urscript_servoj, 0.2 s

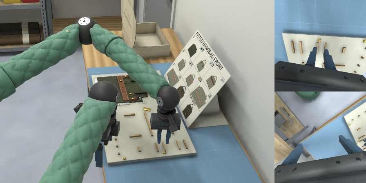R joints 110 23 -85 106 -69 97 -94, 638 74 247, 0 0 -100, 0 100 0, 110. L joints 116 53 -117 99 104 -81 144, 802 357 69, 0 0 -100, -98 -21 0, 22. Torso joints 488. Base. Camera 865 -775 1101, -12 80 -58, 98 18 4
servoj([1.9112, 0.3990, -1.4807, 1.8553, -1.2123, 1.6891, -1.6492]) # right
rq_move(0) # right
servoj([2.0161, 0.9209, -2.0501, 1.7247, 1.8076, -1.4193, 2.5087]) # left
rq_move(204) # left
set_torso([0.488])
set_base([0.000, 0.000, 0.0000])

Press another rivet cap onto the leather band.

servoj([1.9117, 0.3979, -1.4806, 1.8554, -1.2120, 1.6890, -1.6480]) # right
servoj([1.9937, 0.8847, -2.0479, 1.7034, 1.8097, -1.4001, 2.6261]) # left
set_base([0.000, 0.000, -0.0004])
